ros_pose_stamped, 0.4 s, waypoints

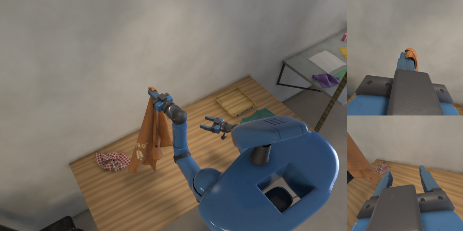R 594 -156 1218, 86 47 -22, 48 -88 0, 70. L 645 175 1647, 99 15 2, 15 -99 0, 2. Base. Camera -346 618 2741, 56 -32 -77, -53 -85 -3
right_pose: {position: {x: 0.5937, y: -0.1559, z: 1.2176}, orientation: {x: -0.756, y: -0.194, z: -0.606, w: 0.153}}
right_gripper: {position: 0.0700}
left_pose: {position: {x: 0.6447, y: 0.1755, z: 1.6468}, orientation: {x: -0.699, y: -0.051, z: -0.712, w: 0.055}}
left_gripper: {position: 0.0018}
base: {forward: 0.0000, left: 0.0000, turn_left: 0.000}

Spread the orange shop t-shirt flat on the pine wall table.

right_pose: {position: {x: 0.5633, y: -0.1652, z: 1.2102}, orientation: {x: -0.739, y: -0.235, z: -0.601, w: 0.193}}
left_pose: {position: {x: 0.6439, y: 0.1646, z: 1.6758}, orientation: {x: -0.696, y: -0.060, z: -0.713, w: 0.060}}
left_gripper: {position: 0.0000}
base: {forward: 0.0000, left: -0.0002, turn_left: 0.000}
